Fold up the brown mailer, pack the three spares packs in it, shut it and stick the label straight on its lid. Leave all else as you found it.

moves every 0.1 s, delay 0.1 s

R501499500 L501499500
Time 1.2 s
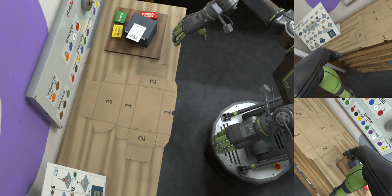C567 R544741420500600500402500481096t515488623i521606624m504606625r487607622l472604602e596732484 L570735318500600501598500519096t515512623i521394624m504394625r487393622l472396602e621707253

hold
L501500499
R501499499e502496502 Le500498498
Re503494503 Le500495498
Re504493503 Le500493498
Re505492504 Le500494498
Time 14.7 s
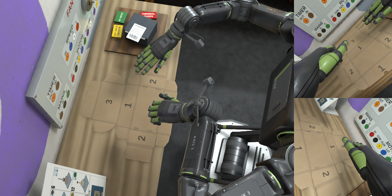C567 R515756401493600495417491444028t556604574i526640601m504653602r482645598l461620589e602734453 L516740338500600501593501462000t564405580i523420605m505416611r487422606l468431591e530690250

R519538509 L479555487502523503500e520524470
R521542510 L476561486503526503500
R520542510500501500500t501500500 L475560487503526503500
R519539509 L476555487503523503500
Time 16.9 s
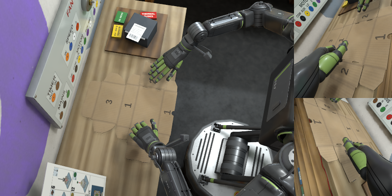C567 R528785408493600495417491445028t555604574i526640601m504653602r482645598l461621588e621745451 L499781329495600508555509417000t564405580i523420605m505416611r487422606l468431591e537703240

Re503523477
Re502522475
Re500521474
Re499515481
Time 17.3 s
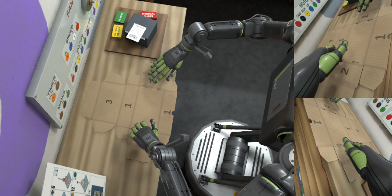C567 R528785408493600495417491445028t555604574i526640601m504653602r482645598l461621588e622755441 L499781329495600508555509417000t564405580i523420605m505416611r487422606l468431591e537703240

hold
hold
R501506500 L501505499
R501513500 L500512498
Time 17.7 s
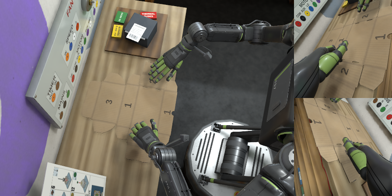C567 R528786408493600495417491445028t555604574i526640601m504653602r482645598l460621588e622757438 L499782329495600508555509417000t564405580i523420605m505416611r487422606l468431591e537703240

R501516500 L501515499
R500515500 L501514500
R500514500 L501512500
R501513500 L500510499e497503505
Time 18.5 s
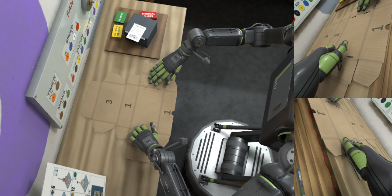C567 R528795408491599494417489445030t555604574i526643598m504655600r482645597l460621588e624758436 L499791329495600508555509417000t564405580i523420605m504416611r487422606l468431591e537707242

Ri501502497
Rm501498503
Ri501502496m501497504 L501501499m501500500
R501503499i501501496l500502498 L501502499
R502504499m500496505 L501503499
R505504497l500500499 L505503497m500500501
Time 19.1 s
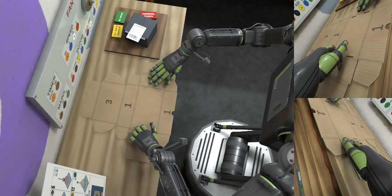C567 R527796408490599494417488445031t555604574i527644596m505656599r482645597l460622586e625758436 L499791328495600508555510417000t564405580i523420605m505416610r487422606l468431591e537708242

R508503495502499497500i500499501m500495506l500501499 L509502495
R512502492i500501501 L513502492
R516502490i499500501m503495507l500500499 L516502490m500501502
R517503490i499499502m504494507 L517502489
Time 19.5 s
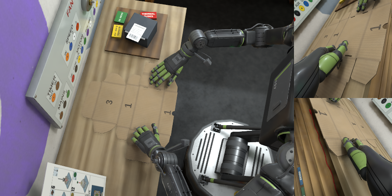C567 R530796406490599494417489445032t555604574i527644595m501656598r482645597l460623585e628759436 L502791326494599508555510417000t564405580i523420605m505414610r487422606l468431591e540708238

R517503490m505494507 L517502490m500502502
R516503490m506494507r501499502 L517502491499499499500
R515503491501498497500m506493508 L516503491
R513503493i501499501m505492509r501499501 L512503493m501503501
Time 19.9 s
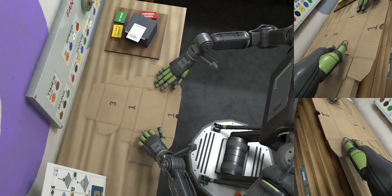C567 R536796402490599494417489446031t555604574i526644596m503656599r482646597l460622585e632759435 L508791323494599508556510418000t564405580i523420605m505415611r487422606l468431591e544709234

R509503495m505492509 L509503495
Ri501499501m504491509
R504504499m504491510r500499501
Rm504490510
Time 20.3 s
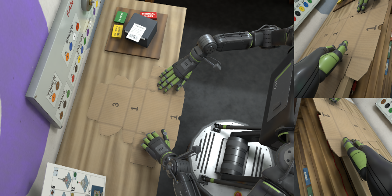C567 R538795400490599494417489445030t555604574i527643597m504655600r483645597l460622585e634760435 L510791321494599508556510418000t564405580i523420605m505416611r487422606l468431591e545709233

hold
Rm504489511
Ri500499501 Lm500503502
Rm504489511 L503503498
R505504500502498497500 L508503498499499499500
R507504500502497497500i500499501m504489512 L513503498499498499500
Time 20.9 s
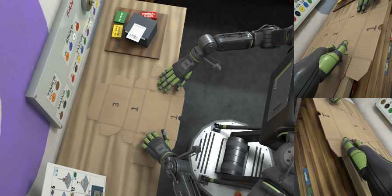C567 R538795400490599494418488445030t555604574i527643597m505654600r483645598l460622585e634759436 L511791321494599508556510418000t564405580i523420605m505416611r487422606l468431591e546709232

R509504501501496497500i500499502m504489512 L516503498499497499500
R509504501501496497500r500500499e501499502 L516503498499497499500
R507504501i499500500m503489511 L512503498m500501501
R505504501502498496500i499501499m502490510r500501499 L507503499500499498500
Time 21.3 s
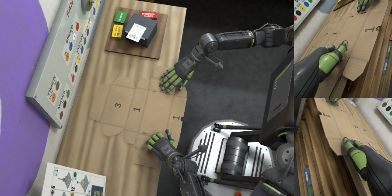C567 R540795401490599493420488442029t555604574i527643598m505654601r483644597l460622585e636759436 L516791320493599507559510420000t564405580i523420605m505417611r487422606l468431591e548711231

Rm502490510 L504503499m500500501
Rm502489511
L503503499499500499500
Rm502488511 Lm500500502
R504503500 L502501500
R504494500m502488512 L501491500
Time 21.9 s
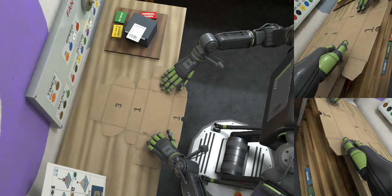C567 R540795401490599493420488441030t555604574i526644597m505654601r483645597l460622585e635759437 L517791320494599508560510420000t564405580i523420605m504416611r487422606l468431591e548711230

R504485500m502488512 L498480501
R505486496501498498500m501489510 L490474505500498499500m501500500
R508493489500496500500m500496503 L482476510501495498500m500500499
R515499476498493502500m498506494 L465477520504490497500e481495517
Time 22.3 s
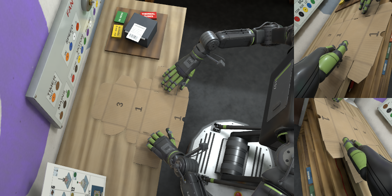C567 R542791399492600494421490439024t555604574i526644597m507642613r483645597l460622585e635758438 L514783322495600508562509422000t564405580i523420605m505416613r487422606l468431591e547707231

R521503464497490503500m498511490 L450479529506485496500m500499499e472498528
R525505455497488504500m498509491 L436480538508481495500
R526505453496488504500m499505495 L429483543509480494500
R523503459496489503500 L428485544510482495500
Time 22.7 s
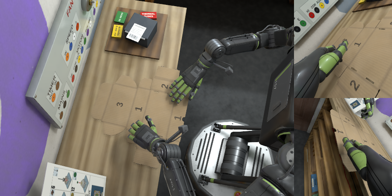C567 R551792383489599489432484429029t555604574i526644597m504652603r483645597l460622585e641760434 L491775336500599517579511439000t564405580i523420605m505416611r487422606l468431591e534708246

R518503468497492502500 L430489543510485496500e472504555
R511504481498495501500 L435494540509490496500
R505506492 L442500536508496497500
R502508499 L454505529507499498500
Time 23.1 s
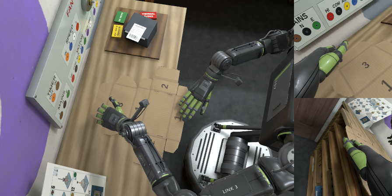C567 R557794371487598484440480423030t555604574i526644597m504654602r483645597l460622585e643762431 L462771354504595531589510456000t564405580i523420605m505416611r487422606l468431591e523709270

R501510500 L463508523505499499500
R501510500e503502496 L468510520504499500500
R501511500 L477514516503500501500
R501512500 L487520510501500501500
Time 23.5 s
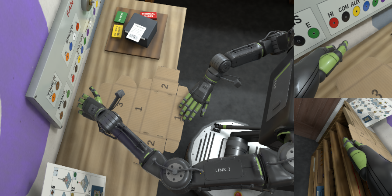C567 R557798371487598484440479423030t555604574i526644597m504653602r483646596l460622585e644762429 L447775365507592538590511457000t564405580i523420605m505415611r487422606l468431591e523716291

R501510500500500500500r499499502 L493524505
Rr499498502 L496524503
Rr500498502 L500518501
R501500500r500498502 L504511500500500500500
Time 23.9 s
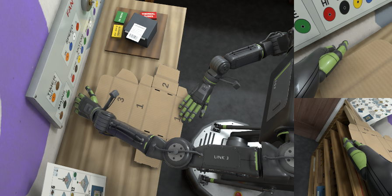C567 R557802371487598483440479423030t555604574i526644597m504653602r482646596l460622585e644762429 L444785368507592539590511457000t564405580i523420605m505415611r487422606l468431591e527721306

L508503497499500499500
Rr500497503 L517500495498501497500
Rr500497504 L523500492498502496500
Rr500497504 L523500493498502495500
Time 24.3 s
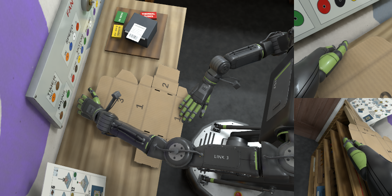C567 R557802371487598483440479423030t555604574i526644597m504653602r482646596l460622585e644762429 L449787366510592537590508456000t564405580i523420605m505416611r487422606l468431591e525722295

R501497500r500496504 L516499495
R501494500r500497503 L508498498499501498500
R500488500r500497503 L503498499
R500481500
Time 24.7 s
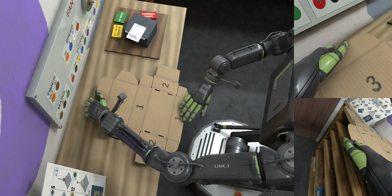C567 R557800371487598483440479423030t555604574i526644597m504653602r483644598l460622585e644762430 L454787365514593535589503455000t564405580i523420605m505416611r487422606l468431591e525721290

R498482499500501500500r499500500
R494487499500502500500r500502498
R479492500500506500500
R462494500500511500500
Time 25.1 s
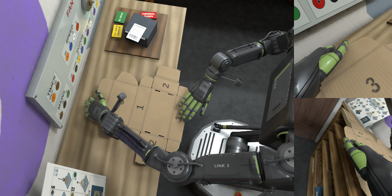C567 R554794371487598484438479424030t555604574i526644597m504653602r482644598l460622585e640763429 L454787365515593535589503454000t564405580i523420605m505415611r487422606l468431591e525721290

R460496500500511500500
R469497500500509500500
R483504501e490505488
R493512501500502501500e498504492
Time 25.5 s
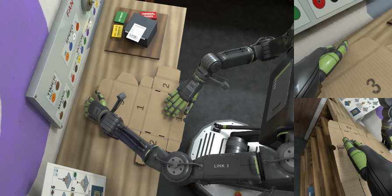C567 R539793372485598486428480434030t555604574i526644597m504653602r482644598l460622585e631766422 L454787365515593535589503454000t564405580i523420605m505416611r487422606l468431591e525721290

R499517500 Le499497501
R501519500
R501516500
R502511500i501499501m500497504
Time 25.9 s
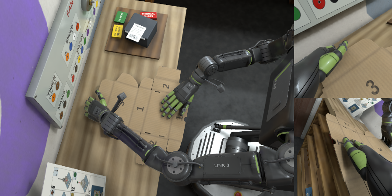C567 R538799372483597484428477435032t555604574i526645595m504657598r482647595l460622585e633767421 L454786365514593535589503455000t564405580i523420605m505416611r487422606l468431591e524720290

hold
Ri501497503m500495506r500497504
Ri500496504m500494508r500496505
Ri500496504
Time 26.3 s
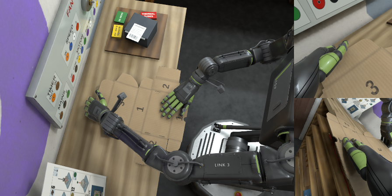C567 R538800372481597483428475435033t555604574i527646594m505657597r483647595l460622585e633767421 L454786365515593535589503455000t564405580i523419605m505416611r487422606l468431591e524720291

Rm500492509
hold
Rm500492509r499496505 Li501501500
Ri500497504r499496505
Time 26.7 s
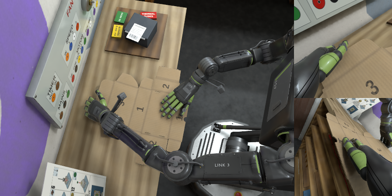C567 R537799372480597483428474436032t555604574i527645594m505656598r483646596l460622585e633767421 L454786365515593535589503455000t564405580i523419605m505416611r487422606l468431591e524720291

R503508500m500491510
Ri500496504r499495505
Ri500496505m499490510
Rm499490510
Ri501496505m500490511 L504493499
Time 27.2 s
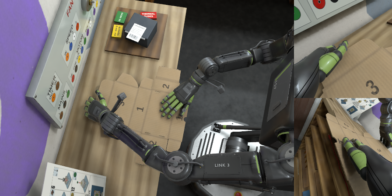C567 R537799371480596483428474436031t555604574i527644596m504655599r482645597l460622585e633767421 L454786365515593535589503455000t564405580i524420605m505416611r487422606l468431591e524720291

Rm500490510 L515475499499502499500
Ri501496505 L524457498498503496500
Rm499489511 L526448495496504493500i499501499
Ri500496505 L525447493494505490500e495465483
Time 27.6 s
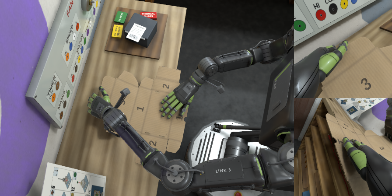C567 R537799371480596483428473436030t555604574i527644597m504654600r482645597l460622585e633767421 L462771364521593531588497452000t564405580i523419605m505416611r487422606l468431591e522710280

Rr500496504 L527448493493506488500i500502500e496466489
Ri500495505 L531451491492507486500i500502500e497470493
Ri500496503m500489512 L536455489492507484500e499474493
Ri500495504r500495505 L539459489492507484500
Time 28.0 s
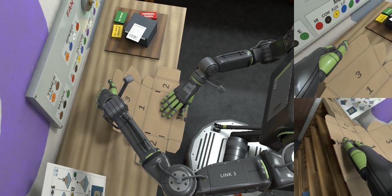C567 R537799371479596482428473436030t555604574i527643598m504655600r482645597l460622585e633766421 L476751360541589519580475446000t564405580i523419605m505415611r487422606l468431591e521697276

Ri500497503r500495506 L544465488492508485500
Ri500496504m500488512r500495506 L548472488492507486500i500502499
L552482488493506487500
Rm500488512r500496504 L552493488494505489500e504493485
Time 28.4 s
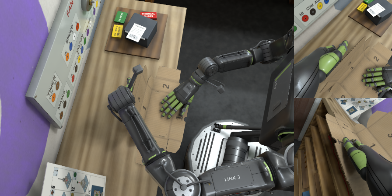C567 R537799371479596482428473436030t555604574i527643597m504654601r482644598l460622585e633766421 L497738354560580504567453443000t564405580i523420604m505415611r487422606l468431591e522691271

Ri500497504 L543506491494502492500
Rm500488512 L530519497492498496500
L516536505489493501500i501500501
Rm500488513r500497503 L506548511487490504500
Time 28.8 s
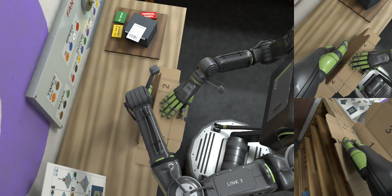C567 R537799371479596483428473436030t555604574i527643597m504654601r482644598l460622585e633767421 L510746352564577497566443451000t564405580i523421604m505415611r487422606l468431591e522691270

L498550513486489505500i500499501m500501500
L494544513487489505500e494508534
Rm500488512r500497504 L495541512488491504500e496508534
R504509501505500493500i501497503m500487513 L499535509490493504500
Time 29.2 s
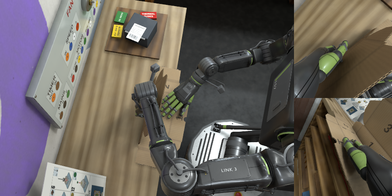C567 R537799371479596482428473436030t555604574i527643597m504654601r482644598l460622585e633767422 L508766357560579491575440473000t564405580i523420605m505416610r487422606l468431591e520695283

R505506500507501491500m500487512r500497503 L508527506493496505500
R507504498508504489500m499488512 L515521503496498507500
R509500495511507486500i500497503 L521517500499500509500m500498502
R509498495512508484500m499487513r500498503 L522516497501500509500m500498502
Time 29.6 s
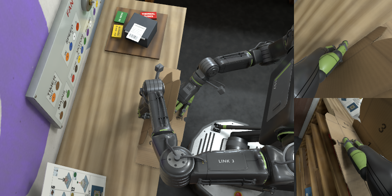C567 R539797371486598489423482439030t555604574i526643598m504655601r482644598l460622585e631768418 L513775359552584487582447481000t564405580i523420605m505417610r487422606l468431591e520697287

R507499496511506485500m500487513 L519516496503500508500m500498502
R506502498508504488500 L516515496502500505500
R505506499506502491500m500486513r500498502 L512512497m500500504
R503509501504500494500 L505505499499501496500m500501505
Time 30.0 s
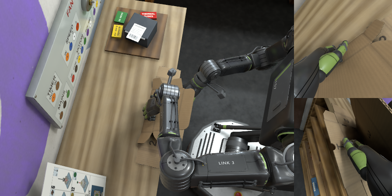C567 R540794370494600496418493443029t555604574i526642599m505654601r482644599l460622585e628769415 L516779358542590490588457480000t564405580i523420605m504415607r487422606l468431591e520698285

R502513503501497497500m499486513 L493493501497501490500m501501506
R501517505499495500500i501500501m499486513r501499501 L479482504497500486500
R500520506497493502500 L465479506498500488500m500499505e500494514
R500520506496493503500i501500500r501499500 L457480506499500493500
